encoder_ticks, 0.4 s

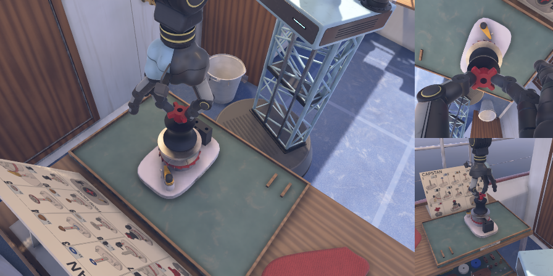R joints -35 31 -9 103 7 47 68, 638 306 227, 0 0 -100, 71 -71 0, 23, tips 0 -25 175, 30 95 176, 0 21 177, -30 94 176. Torso joints 584. Camera 819 709 699, -33 -51 -79, -88 47 7
1654,2401,1948,3221,2122,2578,2816,23,0,-25,175,30,95,176,0,21,177,-30,94,176,584

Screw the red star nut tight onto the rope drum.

1556,2414,1819,3224,2213,2589,3267,8,0,-9,169,30,95,177,0,-5,166,-30,94,176,584
